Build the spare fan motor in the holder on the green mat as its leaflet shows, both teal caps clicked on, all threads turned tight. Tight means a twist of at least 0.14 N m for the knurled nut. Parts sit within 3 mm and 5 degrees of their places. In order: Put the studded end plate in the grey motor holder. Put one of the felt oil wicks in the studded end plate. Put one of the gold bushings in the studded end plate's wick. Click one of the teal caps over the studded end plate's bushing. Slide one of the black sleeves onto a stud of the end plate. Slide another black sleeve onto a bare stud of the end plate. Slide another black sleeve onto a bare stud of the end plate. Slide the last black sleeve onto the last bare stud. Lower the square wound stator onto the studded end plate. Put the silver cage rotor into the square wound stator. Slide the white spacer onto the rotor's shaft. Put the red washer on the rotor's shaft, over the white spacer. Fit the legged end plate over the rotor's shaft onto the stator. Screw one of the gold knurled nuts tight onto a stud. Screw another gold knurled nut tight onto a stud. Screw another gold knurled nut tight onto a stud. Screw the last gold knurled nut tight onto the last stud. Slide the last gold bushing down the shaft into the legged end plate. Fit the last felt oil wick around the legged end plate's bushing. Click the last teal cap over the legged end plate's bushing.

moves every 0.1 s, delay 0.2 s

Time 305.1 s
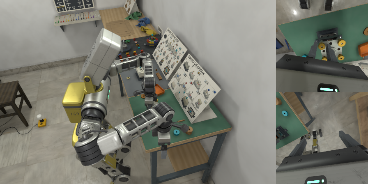C541 R516689377500600500500500400110e454636341 L506729470500600500506500600030e501683541

L500500500500445500500
L500500500500445499500
L500500500500445499500
L500500500499446500500
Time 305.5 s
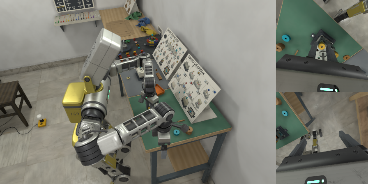C541 R516689377500600500500500400110e454636341 L506729470500600501430499571030e501683541

L500500500499446500500e499497502
L500500500500445500500
L500500500500445500500
L500500500500445500500
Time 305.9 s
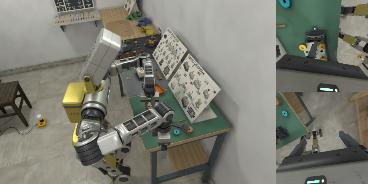C541 R516689377500600500500500400110e454635341 L506730470500600500400500506030e500683542

L500500500500445500500
L500500500500445500500
L500500500500445500500
L500500500500445500500
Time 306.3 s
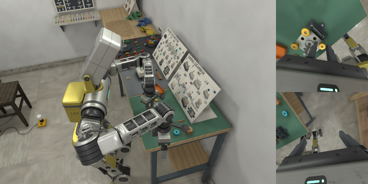C541 R516689377500600500500500400110e454635341 L506729470500600500437500423030e500683542

L500500500501445500500e501497499
L500500500501445500500
L500500500500445500500
L500500500500445500500
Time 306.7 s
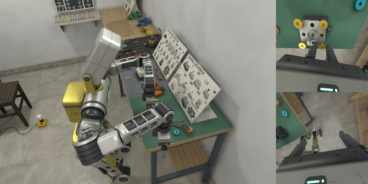C541 R516689377500600500500500400110e454635341 L506730470500600500516500401030e500683542

L500500500500448500500
L500500500500454500500
L500500500500467500500
L500500500500485500500
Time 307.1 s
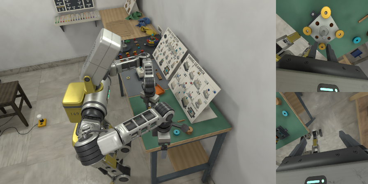C541 R516689377500600500500500400110e454636341 L506729470500600500583500444030e500683542

hold
hold
L500500500500500500470
hold
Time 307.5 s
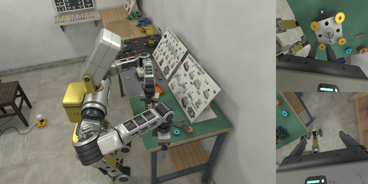C541 R516689377500600500500500400110e454636341 L506729470500600500596500472030e500683542

hold
hold
L500500500500503500500
L500500500500518500500
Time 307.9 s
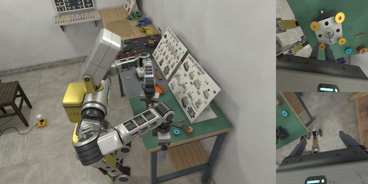C541 R516689377500600500500500400110e454636341 L506729470500600500596500472021e500683542

L499500500500534500500
L499500500500546500500
L499500500500552500500
L499500500500555500500
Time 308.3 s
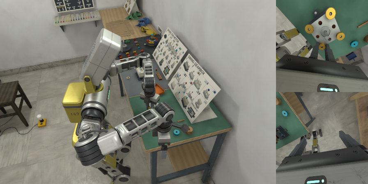C541 R516689377500600500500500400110e454636341 L506730470500600500580500440021e500683542

L499500500500555500500e500497500
L499500500500555500500
L499500500500555500500
L499500500500555500500
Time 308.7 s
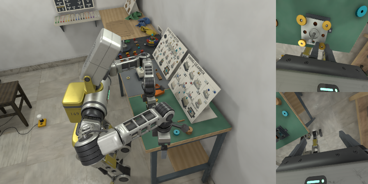C541 R516689377500600500500500400110e454636341 L506730470500600500509500400021e500683542

L499500500500555500500
L499500501500555500500
L499500501501555500500
L499500501501555500500
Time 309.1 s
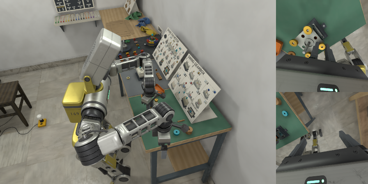C541 R516689377500600500500500400110e454635341 L506730470501600500432500427021e500683542

L499500501501555500500
L500500501500555501500
L500500501500555501500
L500500500500555500500
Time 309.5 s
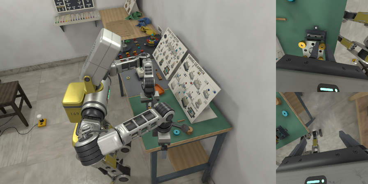C541 R516689377500600500500500400110e454635341 L506730470501600500400501502020e500683542

L500500500501555500500e501496499
L500500500501555500500
L500500500500555500500
L500500500500555500500
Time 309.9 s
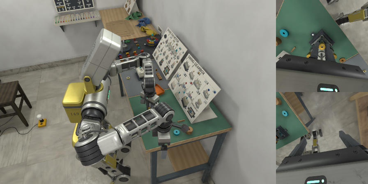C541 R516689377500600500500500400110e454636341 L506730470500600500434500576020e501683541

L500500500500555500500
L500500500500555500500
L500500500500555500500
L500500500500555500500
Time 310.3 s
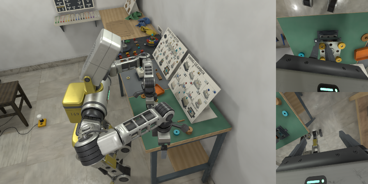C541 R516689377500600500500500400110e454636341 L506730470501600500513500599020e501683541

L500500500500554500500
L500500500501549500500e500498501
L500500500501541500500
L500500500500524500500
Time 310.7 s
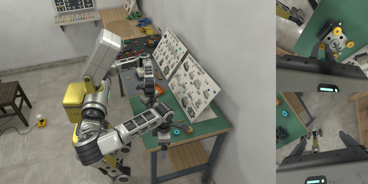C541 R516689377500600500500500400110e454636341 L506730470501600500581500558020e500684542

L500500500500508500500
hold
hold
L500500500500500500510
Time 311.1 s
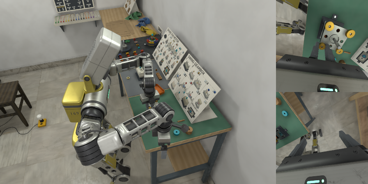C541 R516689377500600500500500400110e454635341 L506730470500600500595500532020e500683542

L500500500500500500509
hold
hold
L500500500500490500500
L500500500500473500500
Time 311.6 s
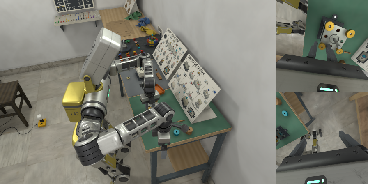C541 R516689377500600500500500400110e454635341 L506730470500600500595500531029e500683542

L500500500500458500500
L500500500500448500500
L500500500500443500500e500499501
L500500500500442500500
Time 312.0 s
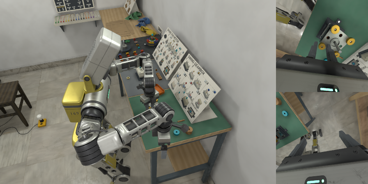C541 R516689377500600500500500400110e454635341 L506730470500600500577500564029e500683542

L500500500500442500500
L500500500500442500500
L500500500500442500500
L500500500500442500500e500497502
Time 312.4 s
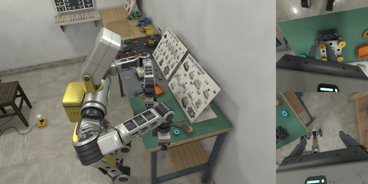C541 R516689377500600500500500400110e454635341 L506730470500600500500500600029e500683541

L500500500500442499500
L500500500500442499500
L499500500499442500500
L500500500499442500500
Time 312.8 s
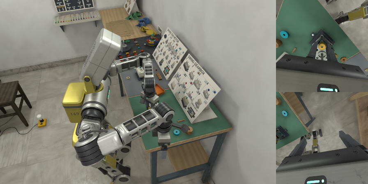C541 R516689377500600500500500400110e454636341 L506730470500600501422500563029e501683541

L500500500500443500500
L500500500500443500500
L500500500500442500500
L500500500500442500500
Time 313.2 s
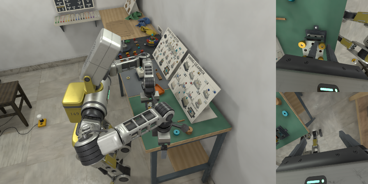C541 R516689377500600500500500400110e454636341 L506730470500600500402500480029e500683542

L500500500500442500500
L500500500500442500500
L500500500500442500500e500497500
L500500500500442500500
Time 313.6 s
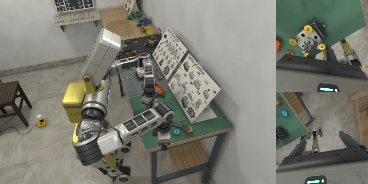C541 R516689377500600500500500400110e454636341 L506730470500600500453500412029e500684542

L500500500500442500500
L500500500500442500500
L500500500500446500500
L500500500500451500500
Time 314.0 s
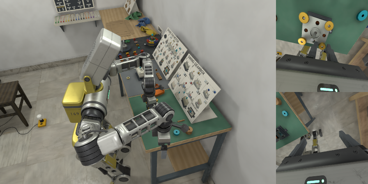C541 R516689377500600500500500400110e454636341 L506730470500600500539500408029e500683542

L500500500501465500500
L500500500501484500500
hold
hold
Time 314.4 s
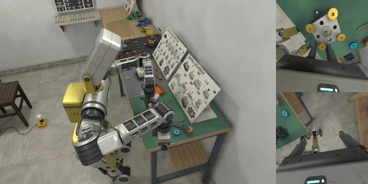C541 R516689377500600500500500400110e454636341 L506730470500600500589500455029e500683541

L500500500500501500471
hold
hold
hold
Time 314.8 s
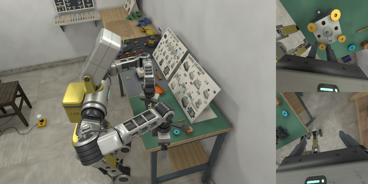C541 R516689377500600500500500400110e454636341 L506730470500600501591500458029e501683541

L500500500500503500500
L500500500500518500500
L500500500500534500500
L500500500500546500500
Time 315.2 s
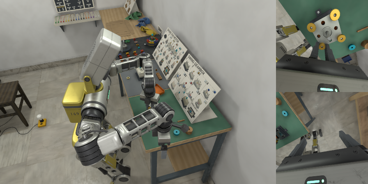C541 R516689377500600500500500400110e454636341 L506730470500600501590500457020e501683541

L499500500500553500500
L499500500500555500500
L499500500500556501500
L499500500500556501500e500498500
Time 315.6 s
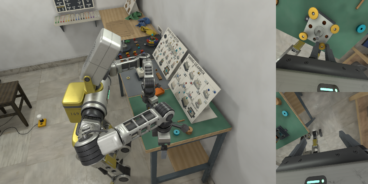C541 R516689377500600500500500400110e454636341 L506730470501600500545500411020e501684541

L500500500500556500500
L500500500500556500500
L500500500500556500500
L499500500500555500500
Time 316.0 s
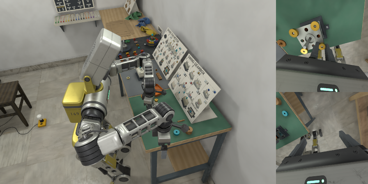C541 R516689377500600500500500400110e454636341 L506730470500600500462500407020e500683542

L499500500500555500500
L500500500501556500500
L500500500501556500500
L500500500500556500500
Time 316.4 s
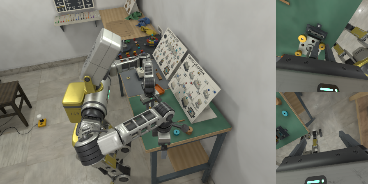C541 R516689377500600500500500400110e454636341 L506730470500600500406500467020e500684542

L500500500500556500500e500496500
L500500500500556500500
L500500500500556500500
L500500500500556501500
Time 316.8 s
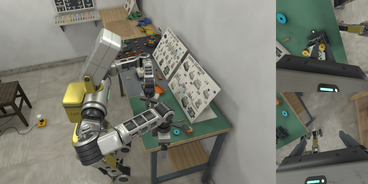C541 R516689377500600500500500400110e454636341 L506730470501600500413500550020e501683541

L500500500500556501500
L499500500500556500500
L499501500500555500500
L500501500500550500500
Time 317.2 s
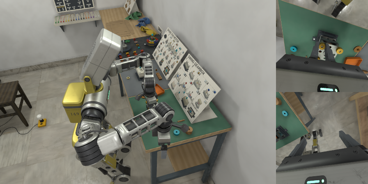C541 R516689377500600500500500400110e454636341 L506730470500600500480500598020e500683542

L500501500500542500500
L500500500500525500500
L500500500501510500500
hold
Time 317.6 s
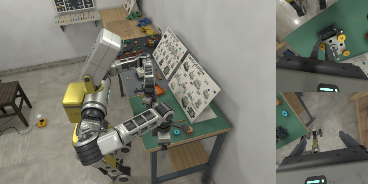C541 R516689377500600500500500400110e454636341 L506730470500600500551500586020e500684542

L500500500500501500500
L500500500500502500500
L500500500500508500500
L500500500500514500500
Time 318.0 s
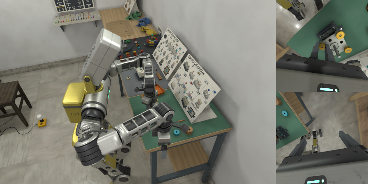C541 R516689377500600500500500400110e454636341 L506730470500600500558500582020e501683541

L500500500500511500500
hold
hold
L500500500500501500510
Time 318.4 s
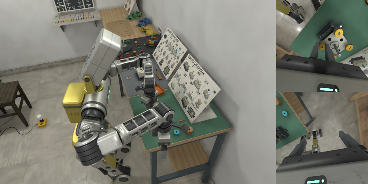C541 R516689377500600500500500400110e454636341 L506730470500600500568500573021e501684541

L500500500500501500507
hold
hold
hold
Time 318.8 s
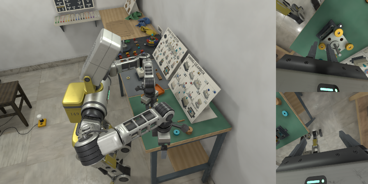C541 R516689377500600500500500400110e454636341 L506730470500600500569500572029e501684541

hold
L500489500
L500475501
Re500500499 L500460502500499500500e500474500
L501452508500496500500e495461507
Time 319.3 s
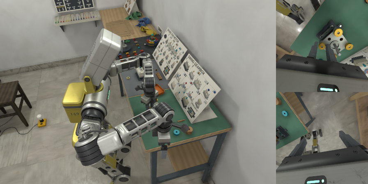C541 R516689377500600500500500400110e454636341 L506728470500600500569500572028e501683541

L504467527500485500500e485471525
L508489547500475500500e475492542
L510506558500470500500
L509513560500469500500
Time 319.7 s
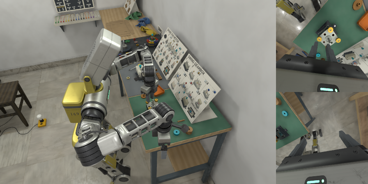C541 R516689376500600500500500400110e454636341 L507711476501600500561499579028e498670546

L509515559500468500500
L510515559500469500500
L510515559501469500500
L510514559501469500500
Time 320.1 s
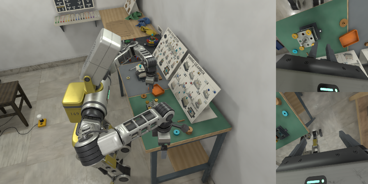C541 R516689377500600500500500400110e454636341 L511715502501600500518500598028e481674566

L510514558500469500500
L509515559500469500500
L509515559501469500500
L510515559501469500500
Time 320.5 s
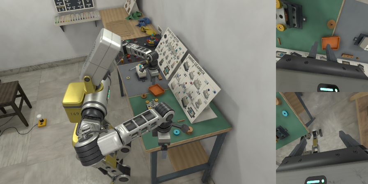C541 R516689377500600500500500400110e454636341 L514722528500600500471500596028e463678578

L510515559500469500500
L510514559500469500500
L510514559501469500500
L510515558501469499500
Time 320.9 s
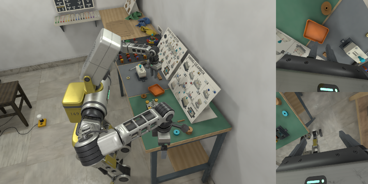C541 R516689377500600500500500400110e454636341 L518729554500600500430500571028e451680582

L510515558500469499500
L510514559500469500500
L511514558501469500500
L511514557501470499500e520501495
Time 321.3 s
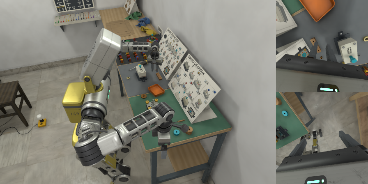C541 R516689377500600500500500400110e454636341 L521735581500600499405500530028e449681582

L510514552501473499500
L509512544501477499500
L507513525501486500500
L504511508501495500500
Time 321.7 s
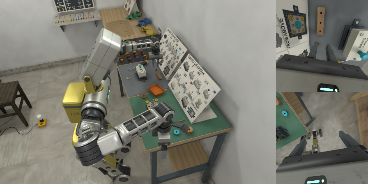C541 R516689377500600500500500400110e454636341 L525741606500600500401500485028e458682580

L502506500
L501502499500500499500
hold
L501500500
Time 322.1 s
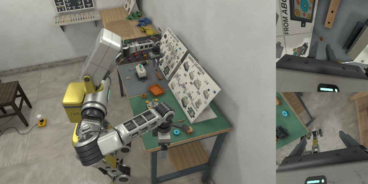C541 R516689377500600500500500400110e454636341 L526746613500600500404500472028e464684577

hold
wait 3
L501499499
hold
hold
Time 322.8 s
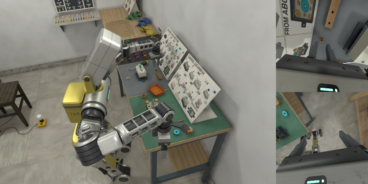C541 R516689377500600500500500400110e454636341 L526746613501600500404501472028e463684577

hold
L501509500
L502519499500500501500
L502522499
L502521500
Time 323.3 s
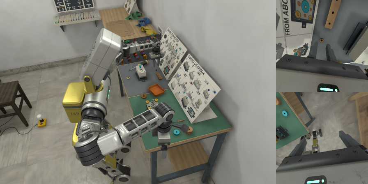C541 R516689377500600500500500400110e454636341 L526747613501600500404501472028e464684577

L500516501
L500510500
hold
hold
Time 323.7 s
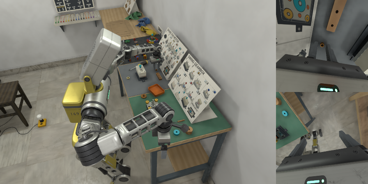C541 R516689377500600500500500400110e454636341 L527756613500600500404500472028e467688575

L500500500
hold
hold
hold
L500500500500500500472
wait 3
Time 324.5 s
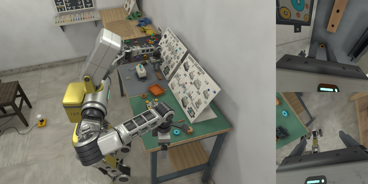C541 R516689377500600500500500400110e454636341 L527757613500600500404500472026e467688575

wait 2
L500490497
L499480492
L497475478
L495475463
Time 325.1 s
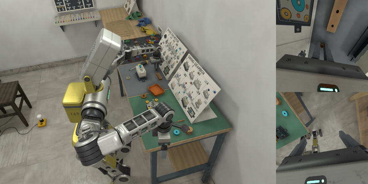C541 R516689377500600500500500400110e454636341 L527756612500600500404500472013e466688575

L493477452
L492480446
L492482444
L493482443
